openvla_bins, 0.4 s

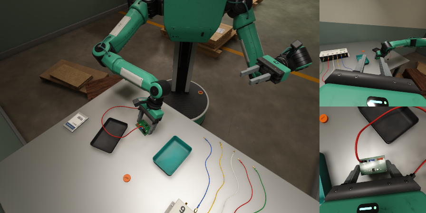R -72 92 786, -35 78 52, -63 -60 49, 79. L 323 -106 602, -94 34 -9, -31 -69 66, 40. Camera 683, -1 -63 -78

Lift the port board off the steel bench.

125 108 106 126 119 119 160 77 131 138 119 159 133 93
